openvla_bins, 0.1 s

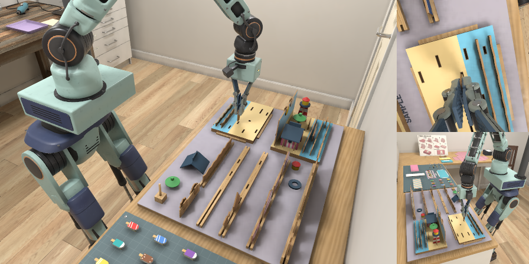R 140 -80 1067, -1 80 60, -89 -28 37, 2. Base. Camera 662, 1 -80 -60

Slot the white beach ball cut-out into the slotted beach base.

128 128 128 128 128 128 0 128 128 128
